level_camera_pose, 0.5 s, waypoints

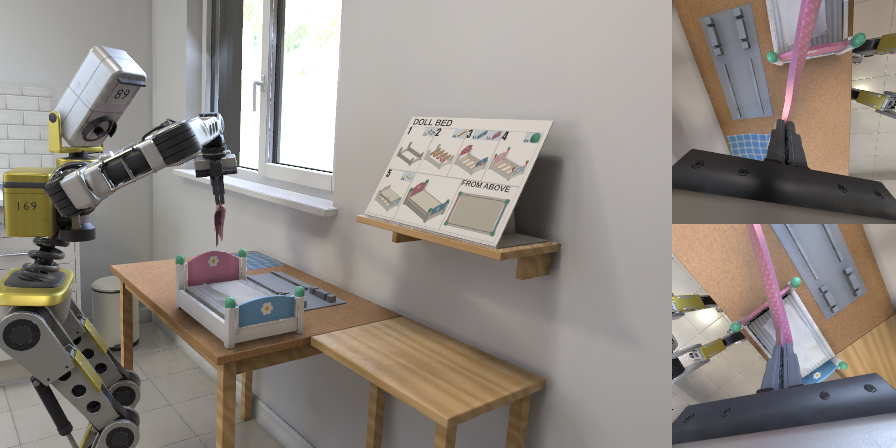R -313 221 1518, 11 98 14, 96 -14 24, 2. L -362 220 1707, 14 99 3, -96 14 -24, 2. Base. Camera 547, 1 18 98, 100 -6 0
R422555630511598514596486524002 L409555677514599503404514476002 B500500500

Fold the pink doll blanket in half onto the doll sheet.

R424555624509599514595487528000 L410555670512599505405513471000
